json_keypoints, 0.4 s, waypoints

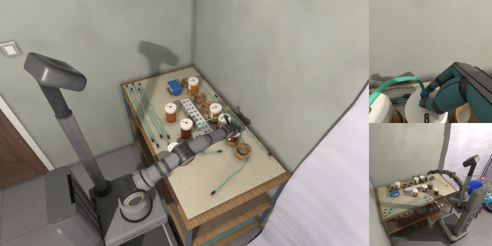R 748 206 156, 26 69 -67, 91 -42 -8, 2, tips 11 28 104, 14 47 106, 6 38 52. Base. Camera 58 -501 1187, 30 61 -73, 90 -43 0
{"arm": {"points": [716.4, 123.2, 237.0, 737.7, 211.0, 157.2, 757.7, 201.8, 155.4], "thumb": [10.7, 27.7, 104.4], "index": [13.9, 46.8, 106.0], "middle": [5.6, 37.8, 52.1]}, "base": [0.0, 0.0, 0.000]}

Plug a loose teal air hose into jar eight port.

{"arm": {"points": [717.9, 126.3, 224.7, 737.8, 212.0, 142.4, 755.9, 203.6, 140.5], "thumb": [16.6, 60.5, 87.5], "index": [19.9, 15.0, 87.0], "middle": [5.5, 37.9, 52.7]}, "base": [0.1, 0.0, 0.000]}
